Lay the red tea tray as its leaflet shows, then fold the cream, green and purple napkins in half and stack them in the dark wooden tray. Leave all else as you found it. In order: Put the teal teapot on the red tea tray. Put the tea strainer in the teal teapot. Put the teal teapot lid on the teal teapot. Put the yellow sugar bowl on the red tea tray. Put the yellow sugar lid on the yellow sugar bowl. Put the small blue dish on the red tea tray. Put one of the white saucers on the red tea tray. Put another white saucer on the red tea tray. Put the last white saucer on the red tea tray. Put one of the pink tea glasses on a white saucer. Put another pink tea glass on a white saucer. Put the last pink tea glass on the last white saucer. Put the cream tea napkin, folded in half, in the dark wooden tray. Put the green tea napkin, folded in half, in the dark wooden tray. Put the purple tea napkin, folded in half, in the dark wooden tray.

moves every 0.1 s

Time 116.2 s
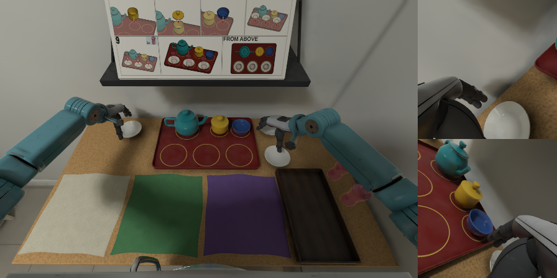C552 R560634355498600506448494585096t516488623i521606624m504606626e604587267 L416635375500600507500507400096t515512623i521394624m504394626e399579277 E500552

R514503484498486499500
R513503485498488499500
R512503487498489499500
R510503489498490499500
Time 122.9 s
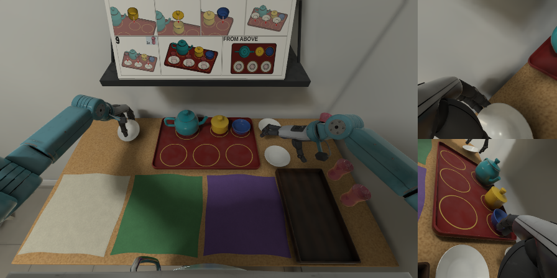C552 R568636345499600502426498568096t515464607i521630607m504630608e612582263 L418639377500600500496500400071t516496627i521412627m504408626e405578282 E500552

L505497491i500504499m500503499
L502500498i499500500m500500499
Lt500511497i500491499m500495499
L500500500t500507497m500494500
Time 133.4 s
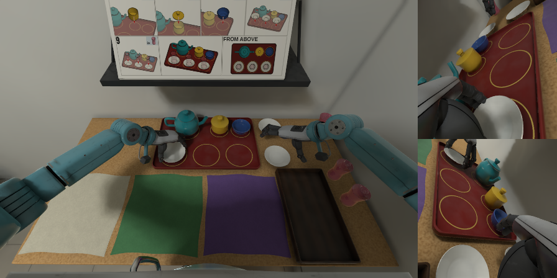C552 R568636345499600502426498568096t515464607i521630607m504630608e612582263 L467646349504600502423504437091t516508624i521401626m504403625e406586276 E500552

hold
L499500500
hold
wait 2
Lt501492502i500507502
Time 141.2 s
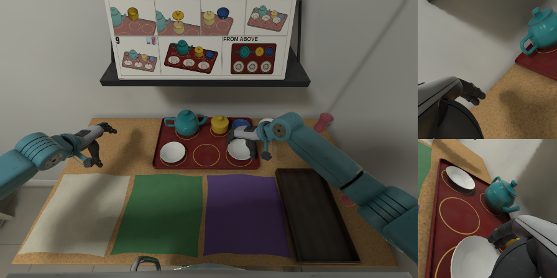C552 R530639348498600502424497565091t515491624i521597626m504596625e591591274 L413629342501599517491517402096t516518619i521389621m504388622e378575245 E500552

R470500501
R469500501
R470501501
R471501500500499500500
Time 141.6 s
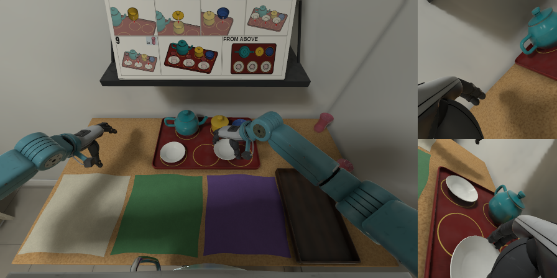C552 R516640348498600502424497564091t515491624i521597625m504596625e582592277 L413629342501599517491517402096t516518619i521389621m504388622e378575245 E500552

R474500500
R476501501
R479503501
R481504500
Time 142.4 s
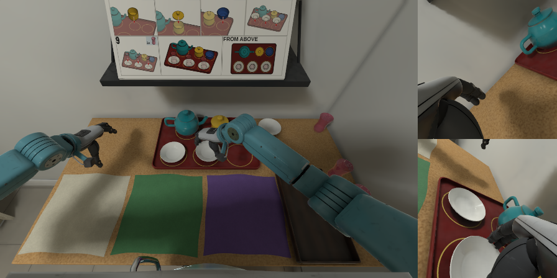C552 R500643348498600502423497564090t515491624i521597625m504596625e569593280 L413629342501599517491517402096t516518619i521389621m504388622e378575245 E500552

hold
R499500500
hold
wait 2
R500501500
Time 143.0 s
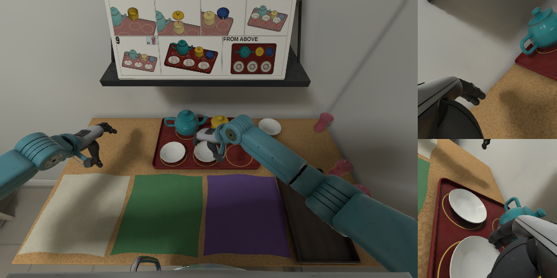C552 R499643348498600502423497564090t515491624i521596625m504596625e568593280 L413629342501599517491517402096t516518619i521389621m504388622e378574245 E500552

R500503500
R499503500
R499503500
R500503500
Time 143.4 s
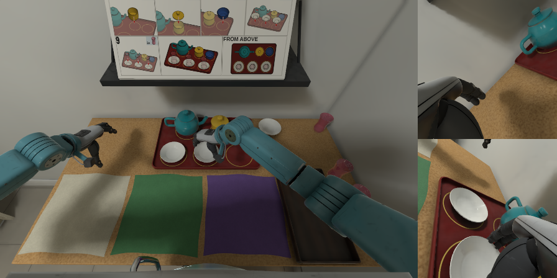C552 R499644348498600502423497564090t515491624i521596625m504596625e567593280 L412629342501599517491517402096t516518619i521389621m504388622e378574245 E500552

R501503500
R500503500
R500503500501499500500
R500503500t500511502m500499500
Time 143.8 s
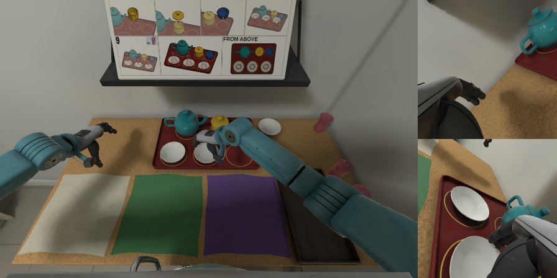C552 R499646349498600503423497563090t515491624i521596625m504595625e567593280 L412629342501598517491517402096t516518619i521389621m504388622e378574245 E500552

R500500500500500500500
hold
hold
hold
hold
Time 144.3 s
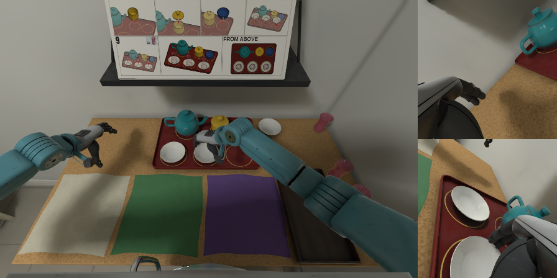C552 R499646348498600502423497563090t515491624i521596625m504595625e567593280 L413629342501599517491517402096t516518619i521389621m504388622e378575245 E500552

hold
Rt500510502i500492501
Rt500504501i500497500
Rt500499500i500501500m500501500
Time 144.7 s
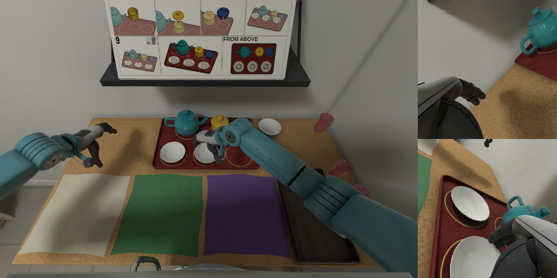C552 R499646348498600503423497563090t515491624i521596625m504595625e567593280 L413629342501599517491517402096t516518619i521389621m504388622e378574245 E500552

hold
Rt500499500i500502500m500502500
Rt500499500i500502500m500503500
Rt500497499i500504500m500504500
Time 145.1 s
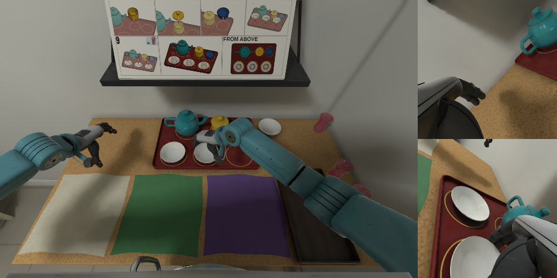C552 R499646348498600503423497563095t514488623i521599625m504598625e567593280 L412629342501599517491517402096t516518619i521389621m504388622e378574245 E500552

Rt501493496i500509497m500512498
Rt501492496i500510496m500513497
Rt500496497i500508496
Rt500499499
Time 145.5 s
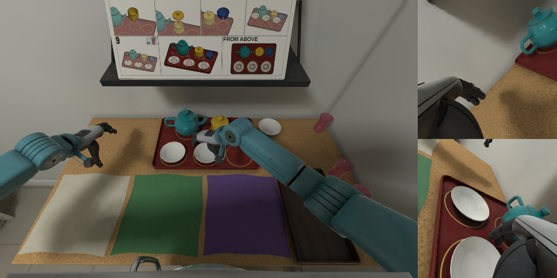C552 R499646349498600503423497563096t515482620i521610622m504611623e567593280 L412629342501599517491517402096t516518619i521389621m504388622e378574245 E500552

hold
hold
R500495500
R500490500
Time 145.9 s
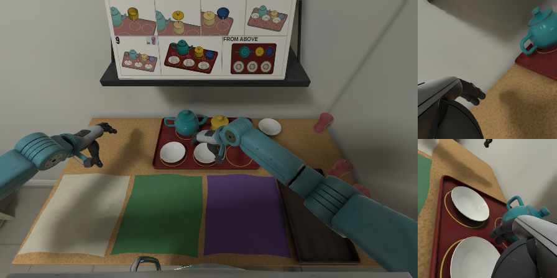C552 R499645348498600503423497563096t515482620i521611621m504612622e567593280 L413629342501599517491517402096t516518619i521389621m504388622e378574245 E500552

R501484500
R504481500500501500500
R513483501500505500500
R523488502500509501500
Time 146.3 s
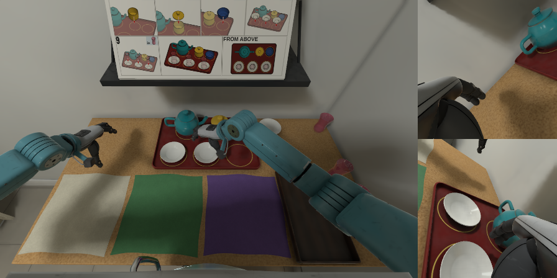C552 R502638349498600503425496566096t515482620i521611621m504612622e571592280 L413629342502598517491517402096t516518619i521389621m504388622e378574245 E500552

R532492502500513501500
R538495502501515500500
R541496503501516501500
R541496503501516501500
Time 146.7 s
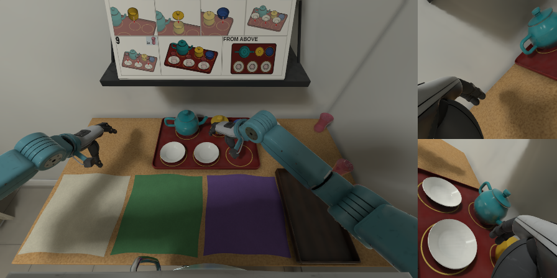C552 R515635349497600504438495578096t515482620i521611621m504612622e580595274 L413629342502598517491517402096t516518619i521389621m504388622e378574245 E500552

R541497503501516500500
R539497504500516500500
R533498508500516501500
R527500510500516500500
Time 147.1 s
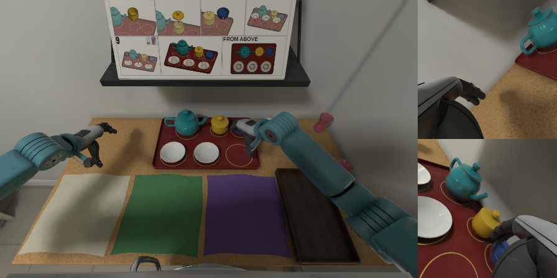C552 R533633352497600506462493592096t515482620i521611621m504612622e587596269 L412629342502598517491517402096t516518619i521389621m504388622e378574245 E500552

R523501512500516499500
R521501512500516500500
R521501512500517500500
R522501512500517499500
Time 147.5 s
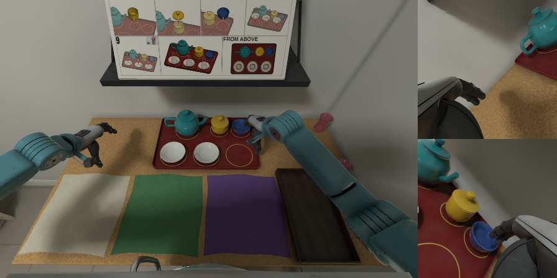C552 R543634357498600506486494599096t515482620i521611621m504612622e586596268 L412629342501599517491517402096t516518619i521389621m504388622e378574245 E500552

R521500513501516499500
R521500513501516500500
R521501512500516500500
R522501512500516499500
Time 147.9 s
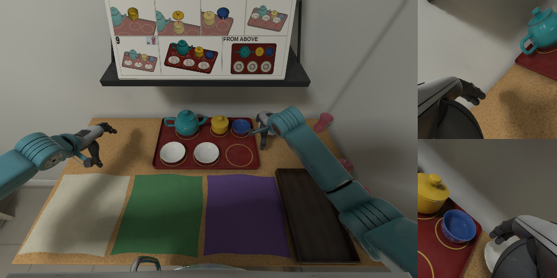C552 R553634362500600507510493599096t515482620i521611621m504612622e583596270 L412629342501599517491517402096t516518619i521389621m504388622e378574245 E500552

R521501513500516499500
R521500514500516500500
R519502516500516500500
R516503519500515499500
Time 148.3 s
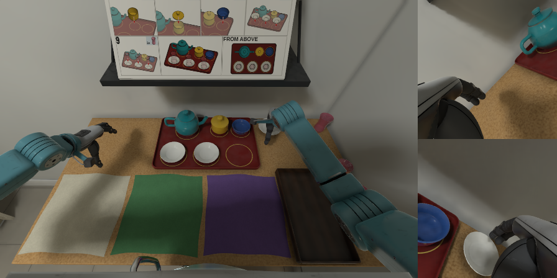C552 R562635369502600506534494594096t515482620i521611621m504612622e580595274 L412629342501598517491517402096t516518619i521389621m504388622e378575245 E500552

R512505521500513499500
R509505521500512500500
R507505519500510500500
R507504518500509500500
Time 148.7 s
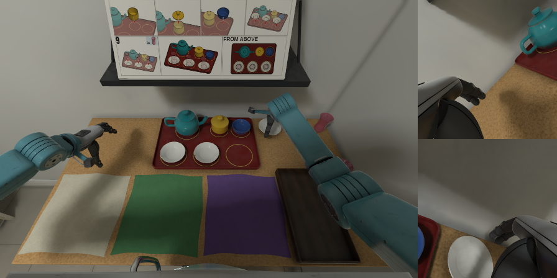C552 R566637377503600505550494586096t515482620i521611621m504612622e573589283 L412629342501599517491517402096t516518619i521389621m504388622e378575245 E500552

R506504515501508500500
R505503512501506500500
R503502507500503500500
hold
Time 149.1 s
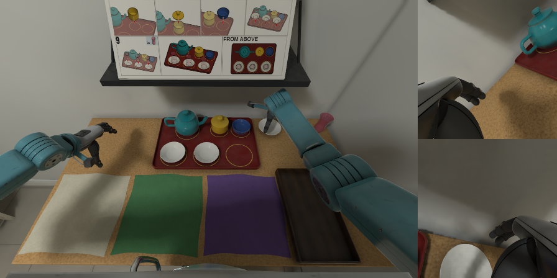C552 R569638382503600505558494582096t515482620i521611621m504612622e569584288 L413629342501599517491517402096t516518619i521389621m504388622e378575245 E500552

hold
hold
R500502500
R500505500
R500507500
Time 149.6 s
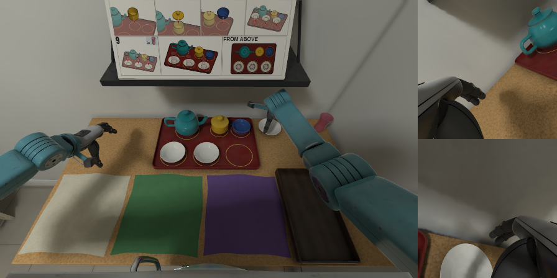C552 R569639383503600505558494582096t515482620i521611621m504612622e568584289 L413629342501599517491517402096t516518619i521389621m504388622e378574245 E500552

R500508500500501499500
R500508501
R500509501
R500508501
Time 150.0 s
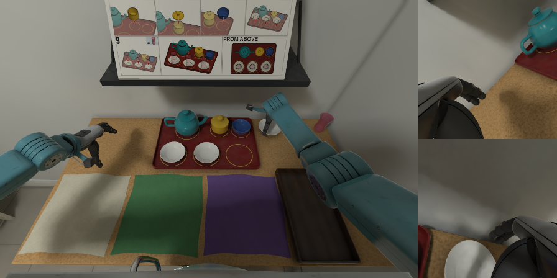C552 R569643383504600505558494581096t515482620i521611621m504612622e567583289 L413629342501599517491517402096t516518619i521389621m504388622e378574245 E500552

R500507501
R500507501
R500506500
R500505500
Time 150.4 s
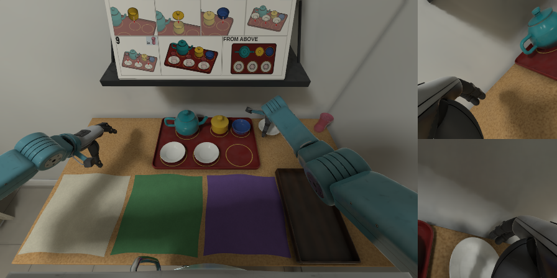C552 R569646383504600505558494581096t515482620i521611621m504612622e565582290 L412629342501599517491517402096t516518619i521389621m504388622e378574245 E500552

R500505500
hold
hold
hold
Rt500504503i500496503m500494503
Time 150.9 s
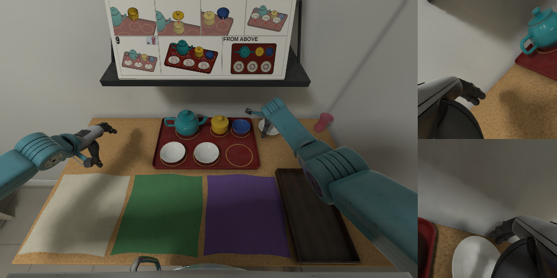C552 R569647383504600505558494581096t515482620i521611621m504612622e565581291 L413629342501599517491517402096t516518619i521389621m504388622e378574245 E500552

Rt500510505i500491505m500489503
Rt500512504i500488504m500488502
Rt500513502i500487502m500489500
Rt500502500i500490500m500489500
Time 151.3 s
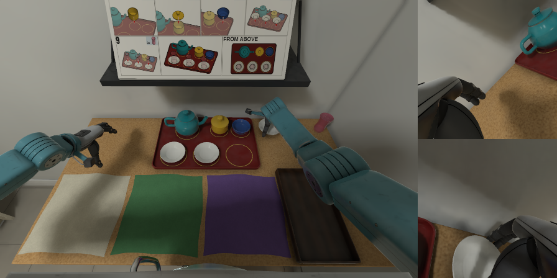C552 R569647383504600505558494581092t515492624i521600625m504599625e565581291 L413629342501599517491517402096t516518619i521389621m504388622e378574245 E500552

Rt500498500i500498501m500501501
Rt500504502i500498502m500502501
Rt500512503i499496502m500502500
Rm500498500
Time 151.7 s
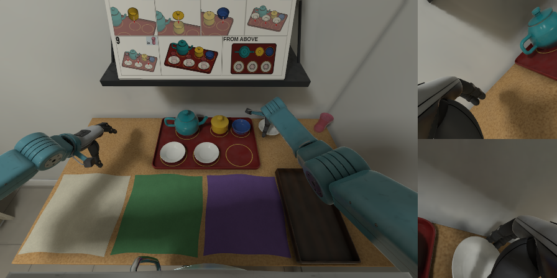C552 R569647383504600505558494581094t515490624i521599626m504599626e565581291 L413629342501598517491517402096t516518619i521389621m504388622e378574245 E500552

Rt500513503i499491501m500495500
Ri500490501m500494500
hold
hold
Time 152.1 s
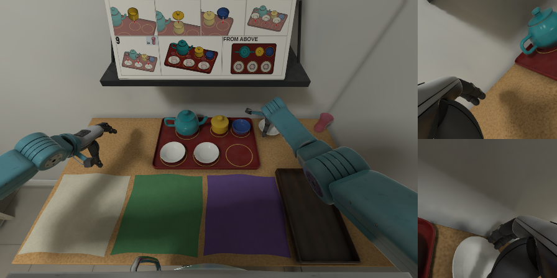C552 R569647383504600505558494581092t515491624i521598625m504597626e565581291 L413629342501598517491517402096t516518619i521389621m504388622e378574245 E500552

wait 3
R500500500
R500498500
R500497499
R500496499
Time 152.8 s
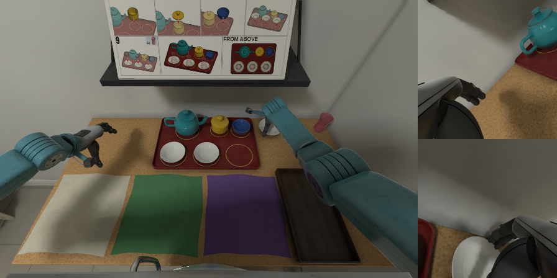C552 R569646383504600505558494581091t515491624i522598625m504597625e565582290 L413629342501599517491517402096t516518619i521389621m504388622e378574245 E500552

R500495499
R500495499
R500496499
R500496499
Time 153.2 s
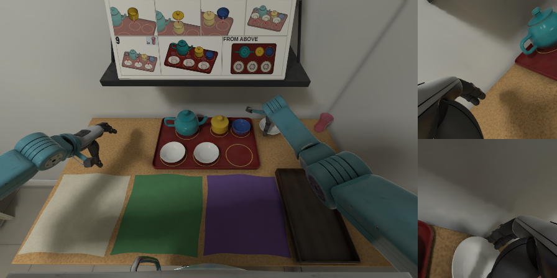C552 R569644382504600505558494581091t515491624i522598625m504597625e566583289 L412629342501599517491517402096t516518619i521389621m504388622e378574245 E500552

hold
hold
hold
R500498496
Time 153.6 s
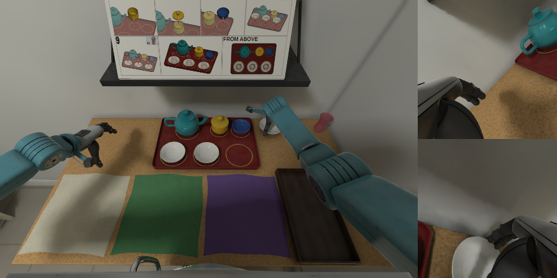C552 R569644382504600505558494581091t515491624i522598625m504597625e567584289 L412629342501599517491517402096t516518619i521389621m504388622e378574245 E500552

R499496492500501500500
R499495487500502500500
R498494485500502500500
R497494481500503500500e510514485
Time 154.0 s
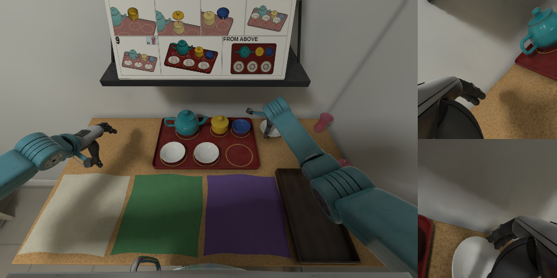C552 R568641376504600505560494579091t515491624i522598625m504597625e570589284 L413629342502599517491517402096t516518619i521389621m504388622e378574245 E500552

R494494479500503500500e509514484
R490497476500504500500e504514483
R487499475500504500500e501513483
R486499474500504500500e504510486
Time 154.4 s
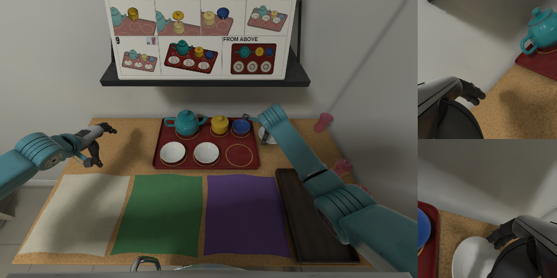C552 R564640366504600505565493576091t515491624i522598625m504597625e572595276 L412629342501598517491517402096t516518619i521389621m504388622e378574245 E500552

R485499474499505500500e505508488
R482500476499505500500
R479500479499505500500
R475500484500505500500
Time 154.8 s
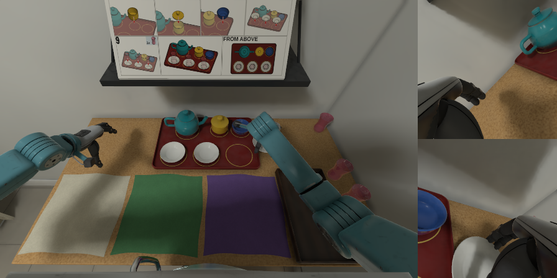C552 R555640356505600505570493571091t515491624i522598625m504597625e571599271 L413629342501599517491517402096t516518619i521389621m504388622e378574245 E500552

R473501488500505500500
R473501490499504500500t501512503i498492501m501496500
R473501491499504500500
R475500491500504500500
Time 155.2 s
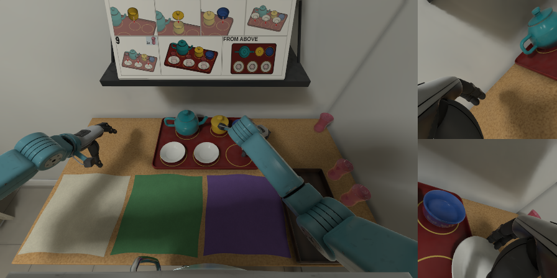C552 R544640351505600504575494566092t516491624i521598625m504597625e563600271 L412629342501599517491517402096t516518619i521389621m504388622e378574245 E500552

R478501492500503500500
R481502494500502500500
R482504495500502500500
R485505497e493497503
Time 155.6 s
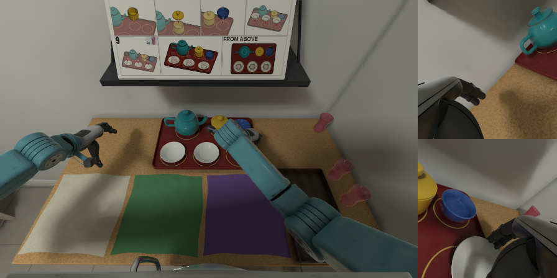C552 R535642349505600504577494563091t516491624i520598625m504597625e556600270 L412629342501599517491517402096t516518619i521389621m504388622e378574245 E500552

R488505498e497496505
R491504499e499497505
R492503499e499498504
hold
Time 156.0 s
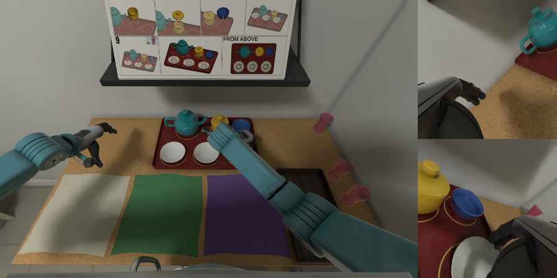C552 R532643348505600504577493563091t516491624i520598625m504597625e555599272 L413629342501599517491517402096t516518619i521389621m504388622e378575245 E500552

R499501500
hold
hold
Rt499512502i500492501
R500501500
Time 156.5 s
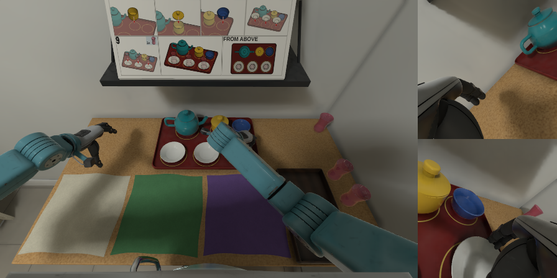C552 R532644348505600504577494563091t516492624i520598625m504597625e555598272 L413629342501599517491517402096t516518619i521389621m504388622e378574245 E500552

R500502500
R500503500
R500504500
R500504500
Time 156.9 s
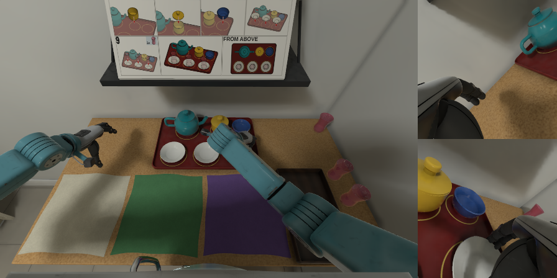C552 R532645348505600504577494563090t515492624i521598625m504597625e555599272 L412629342501599517491517402096t516518619i521389621m504388622e378574245 E500552

R500503500
R500503500
R500503500499500500500
hold
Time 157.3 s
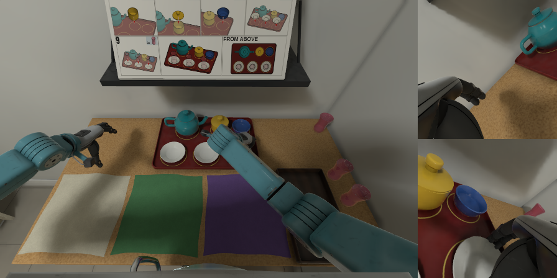C552 R532646349505600504577494563090t515492624i521598625m504597625e555598272 L412629342501598517491517402096t516518619i521389621m504388622e378574245 E500552

R500500500500500500500
hold
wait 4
R500500499t501507502i500495501m500497500
Rt500502500i500499500m500499500
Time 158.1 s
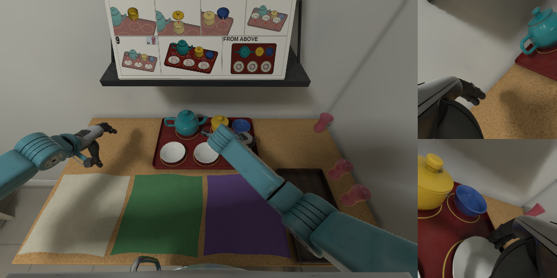C552 R532646348505600504577494563091t515492624i521598625m504597625e555598272 L413629342501599517491517402096t516518619i521389621m504388622e378574245 E500552

Rt500499500i500501500m500501500
Ri500501500m500502500
Rt500499500i500502500m500502500
Rt500499499i500502500m500503500
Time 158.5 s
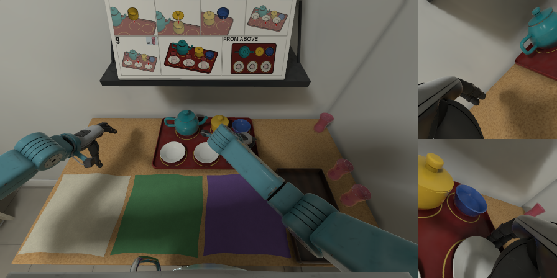C552 R532646348505600504577494563096t515489624i521601625m504599625e555599272 L413629342501599517491517402096t516518619i521389621m504388622e378574245 E500552

Rt500495498i500507499m500508500
Rt500489495i500511496m500513497
Rt500493496i500508496
Rt500497498
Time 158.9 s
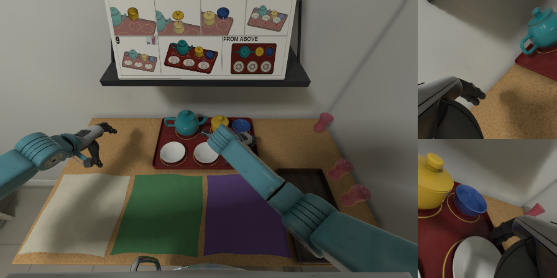C552 R532646348505600504577494563096t515481620i521610622m504611623e555599272 L413629342501599517491517402096t516518619i521389621m504388622e378574245 E500552

Rt501500500
Rt502500500
Rt502500500
Rt499500500
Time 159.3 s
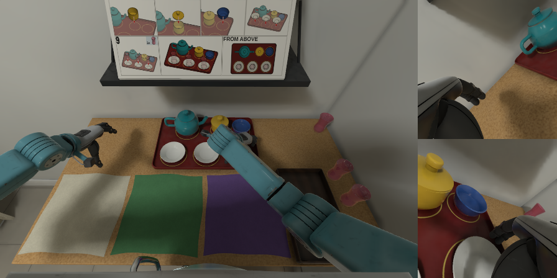C552 R532646348505600504577494563096t516482620i521612621m504612622e555599272 L412629342501599517491517402096t516518619i521389621m504388622e378574245 E500552

hold
hold
R500495500
R500489500
R501483501
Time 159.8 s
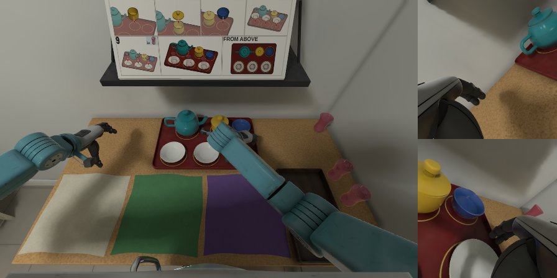C552 R532643348505600504577494563096t515481620i521612621m504612622e555598272 L413629342501599517491517402096t516518619i521389621m504388622e378574245 E500552

R504480502500499500500t500502501i500499501m500499500
R514481505501496499500t500504501i500499500m500498500
R525484507501494499500t500503501i500499500m500497501
R534487509501491499500m500499500
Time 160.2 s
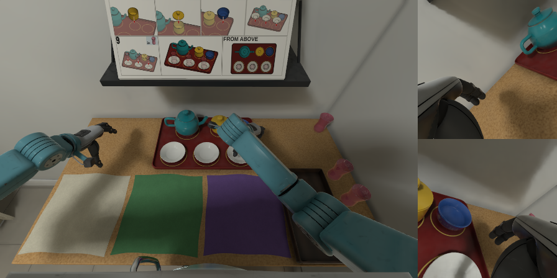C552 R539635351505600505573492568096t515485621i521610621m504610623e561598273 L413629342502598517491517402096t516518619i521389621m504388622e378574245 E500552

R540488511502489498500t500504501i500498501m500499500
R544489511502488498500t500502502m500498502e542497496
R545489512502489498500t500502502i500499502m500497503e542494496
R545489513502491498500t500502501i500499501m500496502e538493496
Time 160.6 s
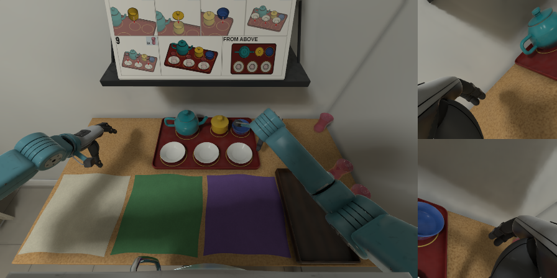C552 R558630356508599509560488579096t515487623i521610622m504608625e578597271 L412629342501598517491517402096t516518619i521389621m504388622e378574245 E500552

R545490514502493499500t500505502i500496503m500494501e533492496
R545491514502494499500i500494502e531490496
R546491514502495499500t500506501i500496502m500495500
R546491514502495500500m500496500
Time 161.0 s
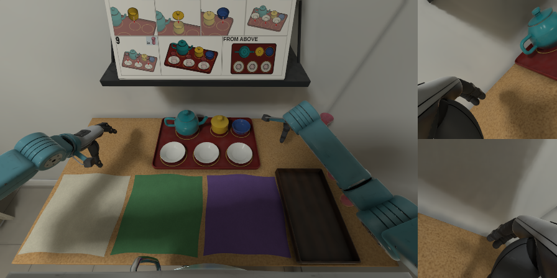C552 R576627361508599512553485584096t516492624i521605624m504602625e591593270 L412629342501598517491517402096t516518619i521389621m504388622e378574245 E500552

R545491514501495500500t500504500i500496501m500495500
R545491514501495499500
R545492514502495499500t499504500i500494500m500496500
R543494514501495500500i500495500
